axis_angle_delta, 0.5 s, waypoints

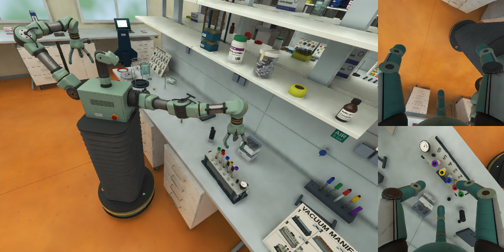R -218 -815 1231, -9 -19 -98, 61 77 -20, 69, tips 0 -43 146, 37 21 147, -37 21 147. L 319 319 1367, 0 0 -100, 0 -100 0, 142, tips 0 82 147, 71 -41 147, -71 -41 147. Base. Camera -915 -541 1903, 77 -1 -64, 8 -99 11

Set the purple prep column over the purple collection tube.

done
